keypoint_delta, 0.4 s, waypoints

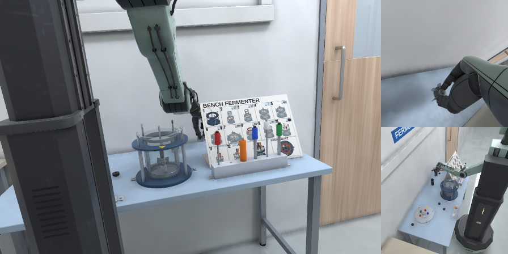R 31 372 1272, 0 100 0, 64 0 77, 7, tips 19 38 148, 21 75 149, 9 54 76, -13 52 68. Base. Camera 439, -2 24 97, 100 8 0

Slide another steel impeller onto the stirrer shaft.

R500470500505500505495500494t502515495i503485495m500499501r500499501 B500500500
